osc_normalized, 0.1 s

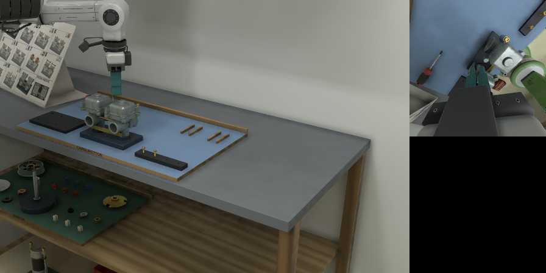R 664 -7 152, 0 0 -100, -72 -70 0, 8. Base. Camera -581 -1080 705, 78 48 -39, 53 -85 2

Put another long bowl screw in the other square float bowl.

[0.002, 0.002, -0.015, 0.000, 0.000, 0.000, 1.00, 0.000, 0.000, 0.000]
